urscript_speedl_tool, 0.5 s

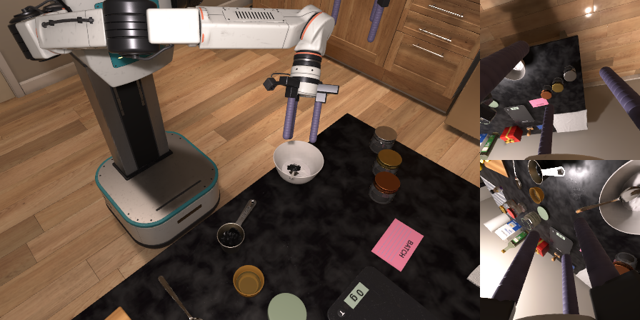R 132 550 576, -13 74 -66, -27 62 74, 60. L 310 418 854, 0 100 0, 73 0 68, 116. Camera 759, 0 74 67, 100 0 0

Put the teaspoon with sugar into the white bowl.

speedl(in_tool([0.001, -0.005, -0.008, 0.00, 0.00, 0.00]), a=5) # right
rq_move(122) # right
speedl(in_tool([0.000, 0.000, 0.000, 0.00, 0.00, 0.00]), a=5) # left
rq_move(0) # left
